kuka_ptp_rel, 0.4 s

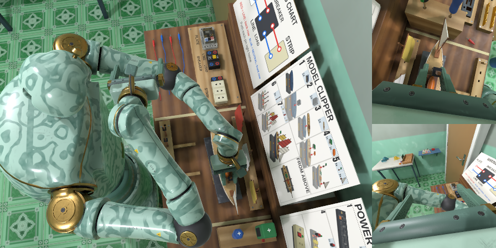R joints 104 20 -52 130 -116 71 11, 288 96 492, 11 91 -40, 99 -7 12, 110. L joints 79 -8 -75 59 -128 82 -49, 518 -169 116, 2 -45 -89, -100 -5 0, 28. Torso joints 310. Base. Camera 372 -375 1225, 2 37 -93, 99 -14 -3

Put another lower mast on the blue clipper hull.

R: PTP_REL {A1 0.05, A2 -0.09, A3 -0.05, A4 -0.04, A5 -0.06, A6 0.01, A7 0.06}
L: PTP_REL {A1 2.40, A2 6.01, A3 0.38, A4 9.83, A5 0.68, A6 3.69, A7 2.71}
